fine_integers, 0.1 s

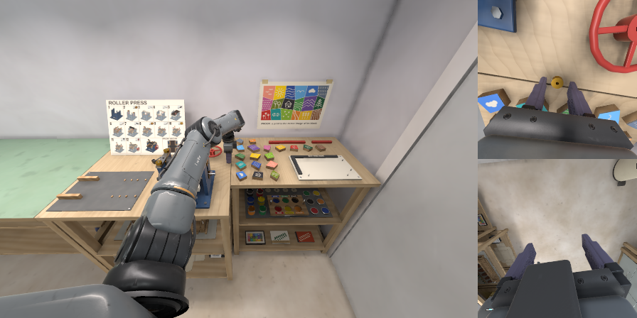R 420 -330 260, 0 0 -100, 0 -100 0, 94. L 208 869 28, 0 0 -100, 11 99 0, 42. Base. Head 83 36. Camera 171 87 602, 10 80 -59, 99 -12 0
42032,-33024,25981,31415,-9,5,9400,20765,86877,2777,1744,31353,5,4200,0,0,0,14491,6364

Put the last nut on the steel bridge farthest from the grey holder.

42022,-33034,25983,31414,-4,8,9400,20665,86887,1377,1754,31347,31,4200,-10,0,1,14477,6367
